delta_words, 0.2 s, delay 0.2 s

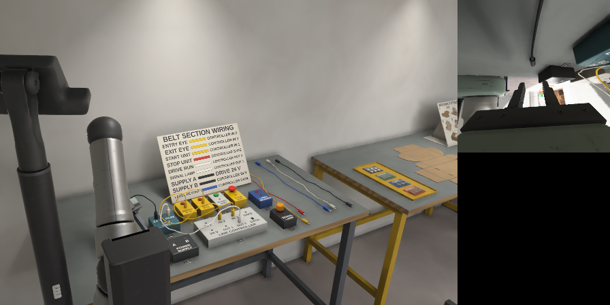R -287 806 1143, 64 61 -46, 58 0 81, 35. Base. Camera 882, 1 39 92, 100 -3 0

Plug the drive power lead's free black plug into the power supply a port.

R down 15 tipaway 0 B500500500
